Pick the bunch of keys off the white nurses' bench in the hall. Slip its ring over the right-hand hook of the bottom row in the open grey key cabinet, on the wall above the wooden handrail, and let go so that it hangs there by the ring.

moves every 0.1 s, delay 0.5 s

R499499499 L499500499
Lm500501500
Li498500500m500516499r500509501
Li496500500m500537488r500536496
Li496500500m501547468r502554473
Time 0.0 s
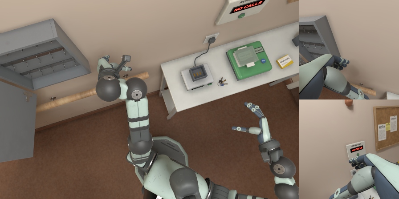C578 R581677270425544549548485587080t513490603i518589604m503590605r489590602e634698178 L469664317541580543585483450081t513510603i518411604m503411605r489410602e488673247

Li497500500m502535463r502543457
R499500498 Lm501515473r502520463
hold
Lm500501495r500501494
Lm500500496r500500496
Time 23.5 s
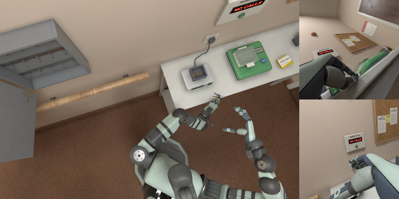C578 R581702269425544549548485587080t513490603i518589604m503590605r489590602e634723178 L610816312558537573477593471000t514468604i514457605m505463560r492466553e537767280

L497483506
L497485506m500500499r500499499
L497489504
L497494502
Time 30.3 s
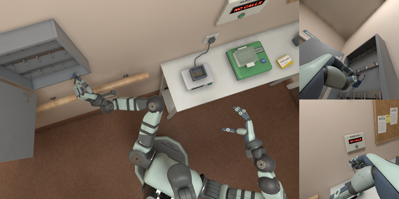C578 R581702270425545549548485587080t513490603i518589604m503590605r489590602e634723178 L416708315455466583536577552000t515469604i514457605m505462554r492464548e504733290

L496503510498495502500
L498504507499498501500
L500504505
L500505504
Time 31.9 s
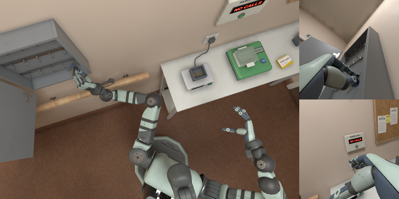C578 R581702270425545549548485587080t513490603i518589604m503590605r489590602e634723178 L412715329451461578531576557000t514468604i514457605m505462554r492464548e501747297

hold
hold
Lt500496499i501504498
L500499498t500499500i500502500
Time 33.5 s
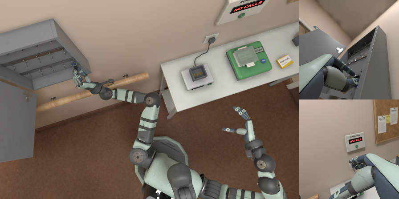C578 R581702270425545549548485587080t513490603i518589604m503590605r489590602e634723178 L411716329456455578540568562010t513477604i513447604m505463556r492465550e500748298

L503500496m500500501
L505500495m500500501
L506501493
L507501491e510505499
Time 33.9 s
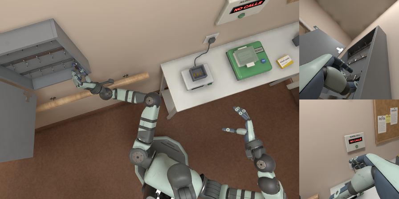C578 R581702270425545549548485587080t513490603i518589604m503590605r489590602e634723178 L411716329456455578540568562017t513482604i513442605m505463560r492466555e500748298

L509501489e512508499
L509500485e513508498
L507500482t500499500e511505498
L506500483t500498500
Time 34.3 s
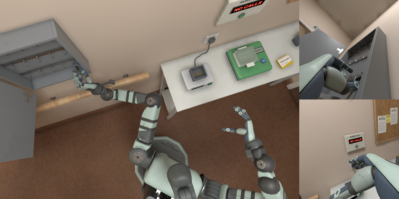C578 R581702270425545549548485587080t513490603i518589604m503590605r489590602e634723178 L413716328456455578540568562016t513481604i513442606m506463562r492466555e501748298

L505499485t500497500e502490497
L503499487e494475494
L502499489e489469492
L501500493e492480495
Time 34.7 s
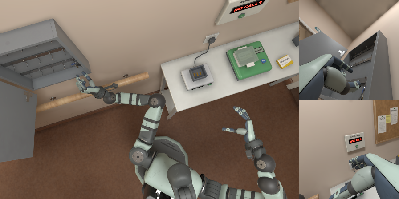C578 R581702270425545549548485587080t513490603i518589604m503590605r489590602e634723178 L416717323456455578540568561016t513481604i513442606m506463562r492466555e506750297

hold
L500500500500500500500
hold
L499499498
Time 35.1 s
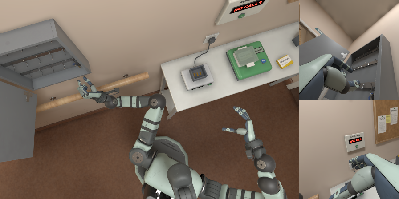C578 R581702270425545549548485587080t513490603i518589604m503590605r489590602e634723178 L418717317456455578540568562013t513478604i513442606m506463562r492466555e506745295

L498495492498500499500
L497492486496500498500e500485492
L496489480494500498500e498479490
L495487477493500498500e497477488
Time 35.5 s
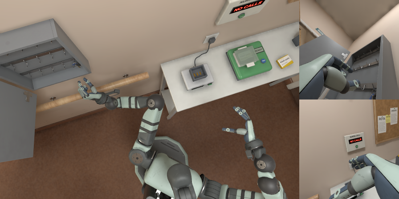C578 R581702270425545549548485587080t513490603i518589604m503590605r489590602e634723178 L419717316456455578540568562013t513478604i513442606m506463562r492466555e504740294

L495488477494500498500e497480489
L495490480494500498500e499486492
L496493485495500498500e502493495
L498495488497500499500e503497496
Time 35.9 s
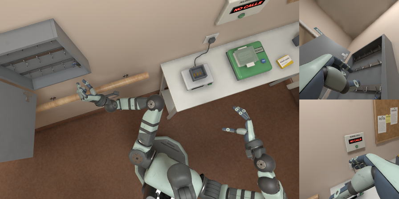C578 R581702270425545549548485587080t513490603i518589604m503590605r489590602e634723178 L418715313455460580542570559013t513478604i513442606m506463562r492466555e503737292

L499497493e503499498
L499498497e502499499
L499499499500500500500e501499500
Le501500500
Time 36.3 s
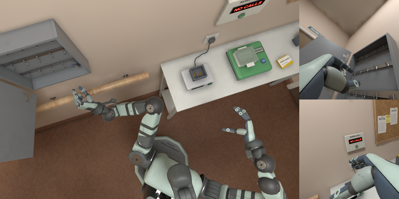C578 R581701269425545549548485587080t513490603i518589604m503590605r489590602e634723178 L416710304454469583543574552013t513478604i513442606m506463562r492466555e502729288

hold
hold
hold
hold
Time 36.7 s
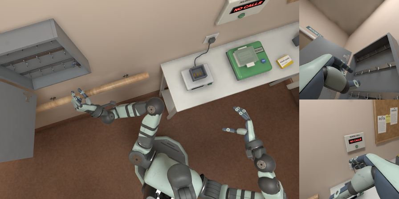C578 R581702270425545549548485587080t513490603i518589604m503590605r489590602e634723178 L415709302454471584544575550013t513478604i513442606m506463562r492466555e503728287

hold
hold
hold
hold
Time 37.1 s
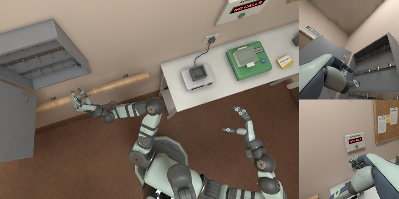C578 R581702270425545549548485587080t513490603i518589604m503590605r489590602e634723178 L415709302454471584544575550013t513478604i513442606m506463562r492466555e502728287

hold
hold
hold
hold
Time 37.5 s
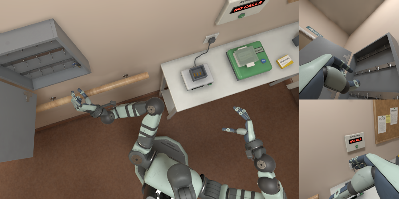C578 R581702270425545549548485587080t513490603i518589604m503590605r489590602e634723178 L415709302454471584544575550013t513478604i513442606m506463562r492466555e502728287

done
